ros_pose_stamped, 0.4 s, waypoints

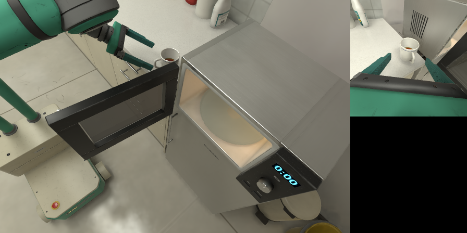R 48 643 994, 55 67 -50, 77 -64 1, 122. Camera 548 283 1556, -33 38 -86, 65 75 9
pose: {position: {x: 0.0482, y: 0.6428, z: 0.9943}, orientation: {x: -0.783, y: -0.371, z: -0.452, w: 0.211}}
gripper: {position: 0.1217}

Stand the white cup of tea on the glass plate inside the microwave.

pose: {position: {x: 0.0970, y: 0.7038, z: 0.9595}, orientation: {x: -0.782, y: -0.373, z: -0.451, w: 0.213}}
